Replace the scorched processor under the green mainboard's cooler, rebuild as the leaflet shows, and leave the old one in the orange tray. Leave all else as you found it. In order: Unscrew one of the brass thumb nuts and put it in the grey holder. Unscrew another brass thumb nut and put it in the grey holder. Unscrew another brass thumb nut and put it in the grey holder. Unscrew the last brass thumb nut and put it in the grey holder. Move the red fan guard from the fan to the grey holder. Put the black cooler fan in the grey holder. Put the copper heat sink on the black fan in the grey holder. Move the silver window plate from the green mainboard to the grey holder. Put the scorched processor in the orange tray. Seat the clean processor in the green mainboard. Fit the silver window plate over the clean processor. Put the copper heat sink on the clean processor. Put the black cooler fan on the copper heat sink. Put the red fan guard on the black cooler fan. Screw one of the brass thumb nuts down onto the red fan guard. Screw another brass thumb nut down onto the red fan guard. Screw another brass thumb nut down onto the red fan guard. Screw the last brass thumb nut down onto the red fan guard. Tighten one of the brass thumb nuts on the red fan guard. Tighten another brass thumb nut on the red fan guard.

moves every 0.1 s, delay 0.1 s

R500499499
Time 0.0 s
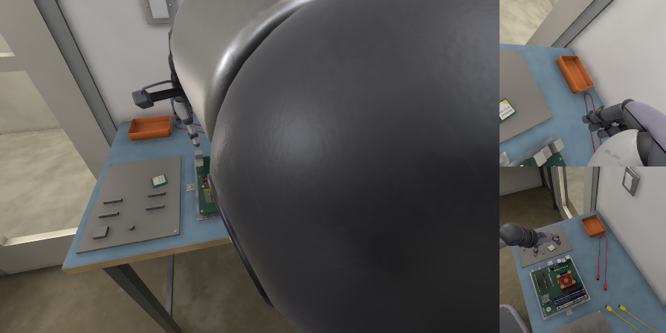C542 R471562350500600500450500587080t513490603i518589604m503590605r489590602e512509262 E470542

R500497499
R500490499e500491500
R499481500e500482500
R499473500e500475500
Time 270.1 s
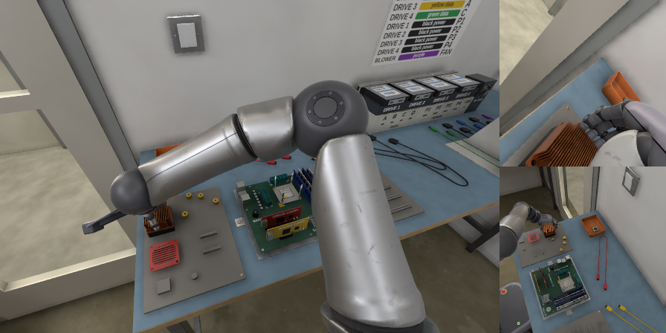C542 R447607329500600500464500593054t513505605i518572605m503572605r490571602e526532308 E470542

R499494499
R499488499
R499476499
R503466499
R515460503
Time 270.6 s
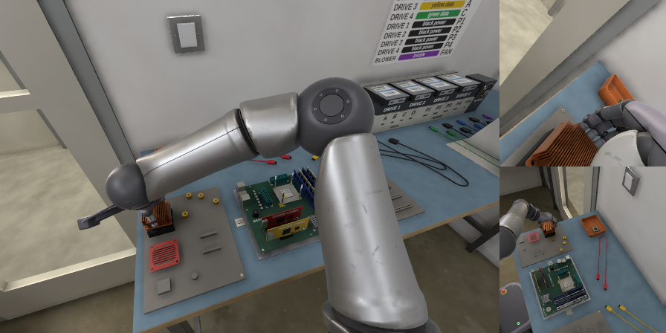C542 R447602329500600499464500593054t513505605i518572605m503572605r490571602e527531308 E470542

R530463507
R547475511
R557487514
R561495515
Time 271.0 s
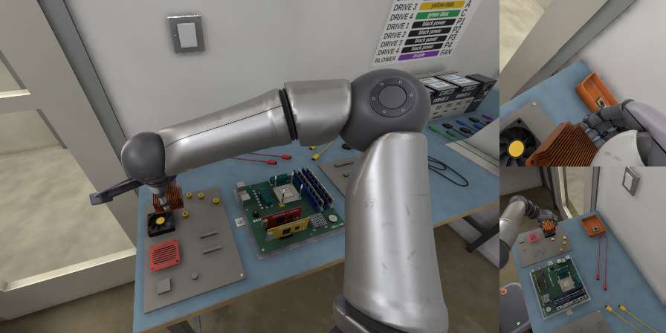C542 R459591332500600500464500593054t513505605i518572605m503572605r490571602e539528306 E470542

R562498516
R562498515
R562498515
R561498515e559542489
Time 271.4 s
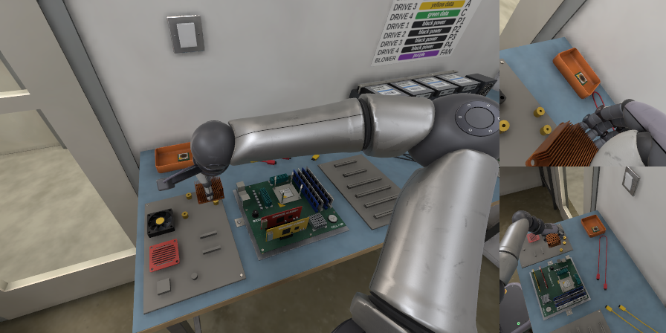C542 R481591338499600500464500593054t513505605i518572605m503572605r490571602e561534304 E470542

R561498515e556557490
R561499515e550566489
R562499516e543568485
R560499516e534562482
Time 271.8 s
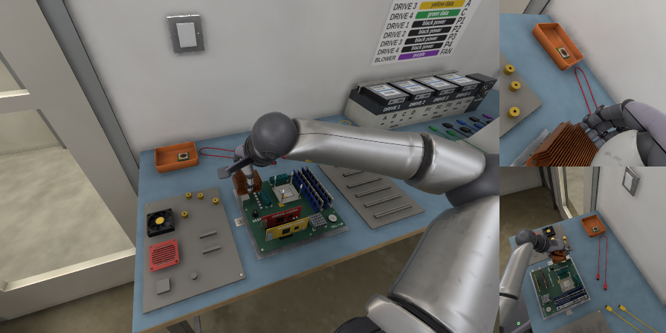C542 R503590344499600500463500593054t513505605i518572605m503572605r490571602e582552300 E470542

R557498514
R547498512
R535498509
R521502506t499529495m501491499r500496499
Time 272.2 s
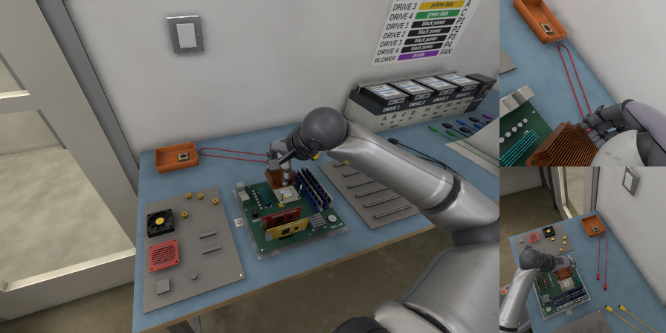C542 R522591349499600500463500593054t513505605i518572605m503572605r490571602e592572293 E470542

R511505503
R505504501
hold
R500499499501500499500
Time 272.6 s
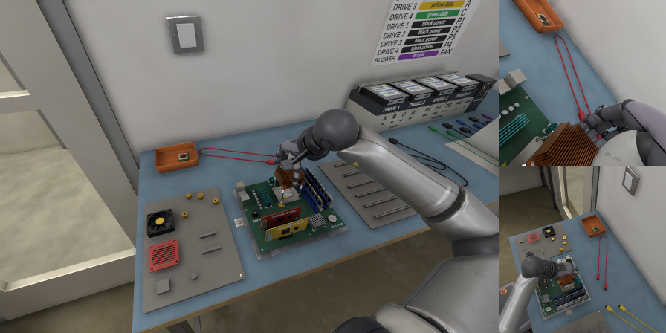C542 R527592350500600499464500593054t512505605i518572605m504572605r490572602e594578291 E470542

hold
hold
Rt502530496
hold
hold
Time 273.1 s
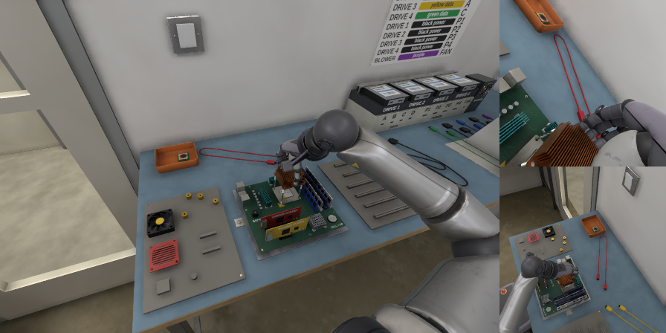C542 R527593350500600500463500593054t512505605i518572605m504572605r490572602e594578291 E470542

hold
R499499500
R498502501500500501500
R498504501
R498505500
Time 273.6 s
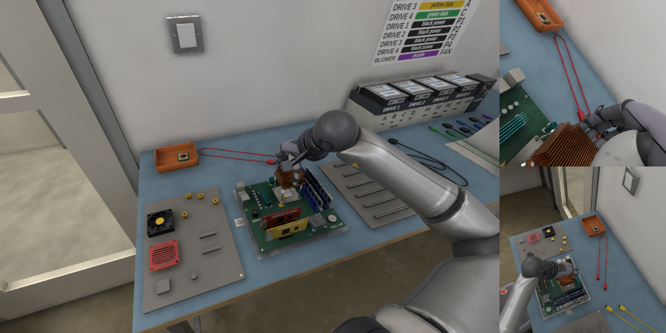C542 R527593351500600500463500593054t513505605i518572605m504572605r490571602e594578291 E470542

R499505500
R499505499
R499505499
R499505499
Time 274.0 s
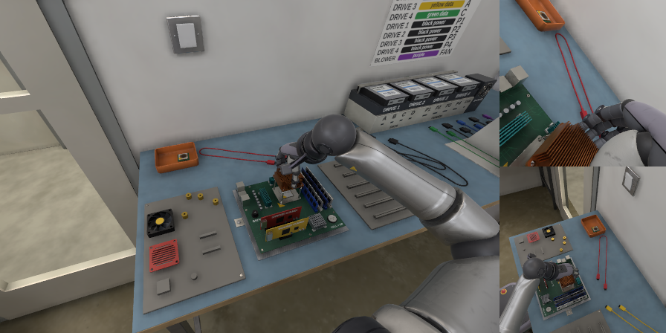C542 R526595351499600500464500593054t513505605i518572605m504572605r490571602e594579290 E470542

R499505499
R499505499
R500505499
R500505500t503530495i499484499
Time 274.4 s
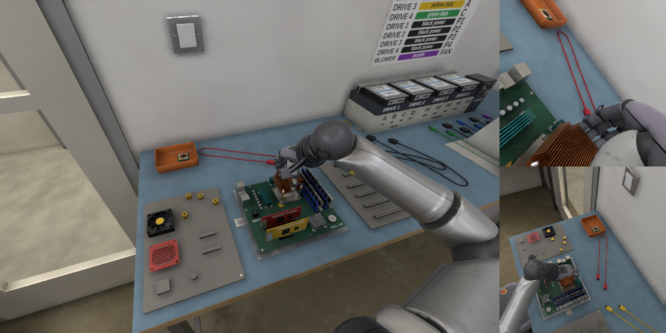C542 R526598351499600500463500593054t513505605i518572605m504572605r490571602e594580290 E470542

R500505500
R499505499
R499505499
R499505499
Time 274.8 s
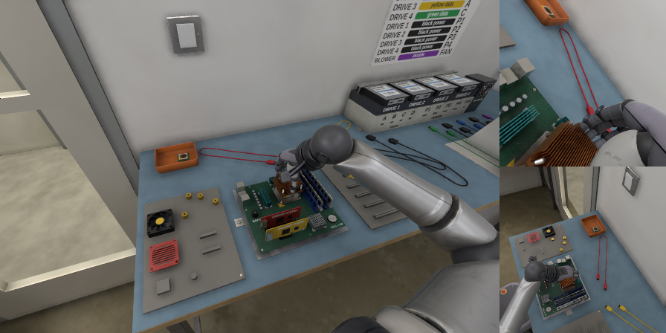C542 R527600351499600500463500593054t514505605i518572606m504572605r490571602e594581289 E470542

R499505499
R499505499
R499505500t500529495i499483498
R499505500
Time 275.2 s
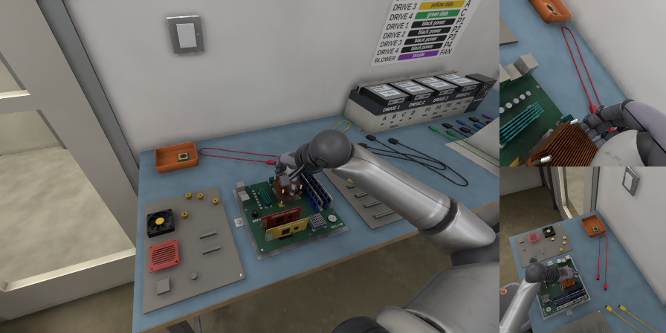C542 R527602351499600500463500593054t514505605i518572606m504572605r490571602e595582289 E470542

R499506499
R499506499
R499505499
R499504500
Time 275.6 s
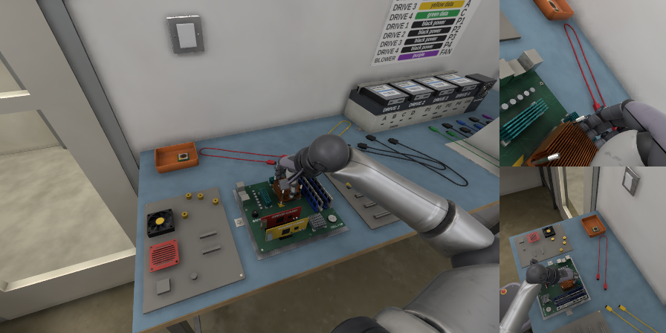C542 R527605351499600500463500593054t514505605i517572605m504572605r489571602e595583288 E470542

R499504499
hold
hold
hold
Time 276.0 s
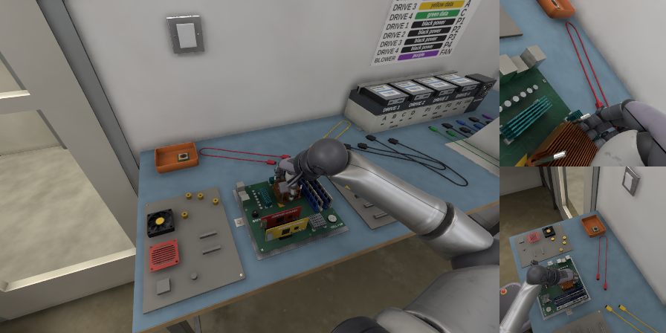C542 R526607351499600500463500593054t513505605i517572605m504572605r489571602e595584288 E470542

R499501500t499518498i500490499m500495499r500497500
Rt500503500i500498500m500499500r500499500
Rt500499500i500501500m500501500r500501500
Rt500498500i500503500m500503500r500503500
R499500499500499500500t500497500i500504500m500504500r500504500
R499498499t500495500i500505500m500506500r500508500
R499489499500500500500t500497500r500506500
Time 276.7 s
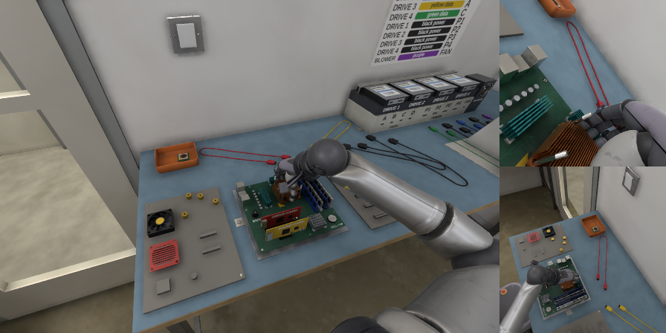C542 R526607351500600500463500593062t513501604i517576605m504576605r489575602e595584288 E470542

R499479500500501500500
R499470500
R499468499t499500500
R497474499
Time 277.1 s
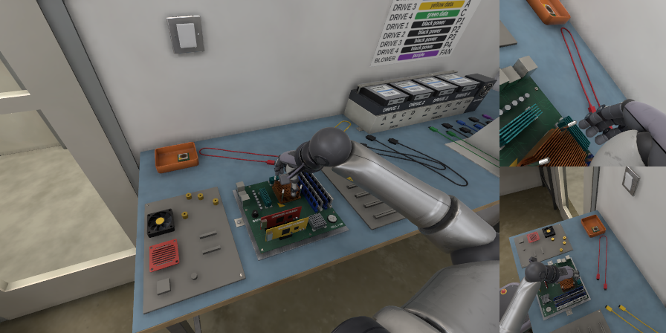C542 R526600351499600500464500593068t513499604i517579605m504579605r489580602e595581289 E470542

R494482498
R487491496
R478496494
R464499490500500501500
